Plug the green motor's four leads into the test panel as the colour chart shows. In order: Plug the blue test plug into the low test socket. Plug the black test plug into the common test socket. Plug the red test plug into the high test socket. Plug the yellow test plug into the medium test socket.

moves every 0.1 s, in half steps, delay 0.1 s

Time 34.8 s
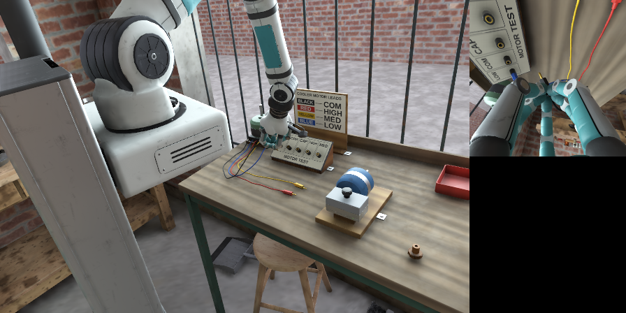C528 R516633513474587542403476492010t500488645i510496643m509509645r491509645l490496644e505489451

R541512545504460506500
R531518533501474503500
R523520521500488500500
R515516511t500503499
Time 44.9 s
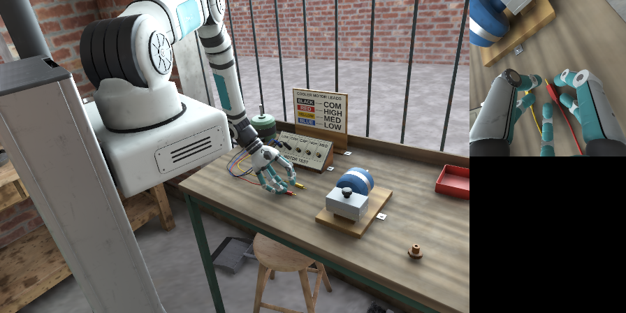C528 R518659478552575460440566545037t500474646i526492646m515521647r484522646l475492647e477515473

R496510500t500511500i489503500m493490500r507490500l512503500
R496508500t500504500i495501499m498497499r503496499l504501499
R496506500t500500498i498501497m498498497r502498497l503501497
R496504500t500499497i498501496m497498496r502499496l502501496
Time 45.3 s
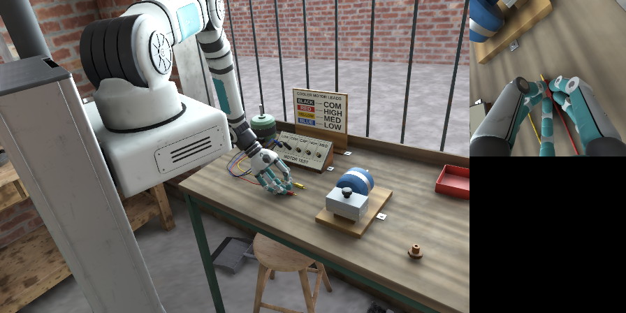C528 R517661479552575461440566546016t500484646i516495646m510512646r489512646l485495646e476517473

Rt500502498i496502497m496497497r503498497l504502497
R498498499t500505500i495502499m495496499r504497499l505502499
R498494499t500505499i495502499m495496498r505496499l505502499
R499490497i496501499
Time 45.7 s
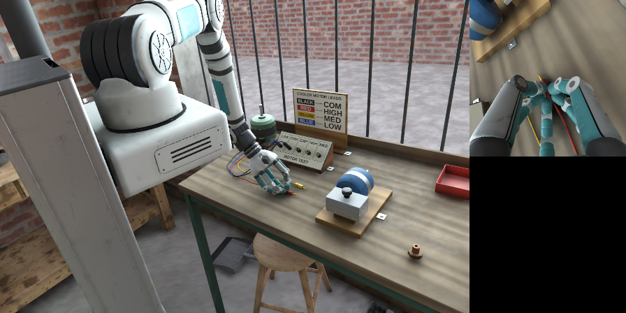C528 R517661480552576461440566546011t500486645i512496643m509510644r490511644l488496643e476517473

R499486497t500501499m496497498r504497498
R499480497t500502499i497501498m496496497r504497497l503501498
R499468497
R501460498
